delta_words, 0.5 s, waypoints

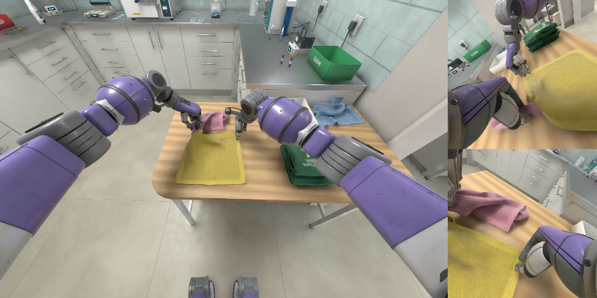R 62 493 467, -11 97 -23, -1 23 97, 1, tips 15 35 124, 16 58 125, 6 43 74, -10 40 66. L -127 446 471, 1 100 -3, -97 0 -24, 0, tips 16 -37 123, 16 -58 124, 7 -45 63, -10 -44 56. Base. Head 0 52. Camera 1311, 0 78 62, 100 0 0

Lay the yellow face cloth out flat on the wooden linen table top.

R right 2 down 7 near 1 tipnear 1 open 7t500500500i497513503m500501500r500499500 L left 9 up 32 near 9 tipaway 0t501490497i502510496m500501501r500501500 B500500500
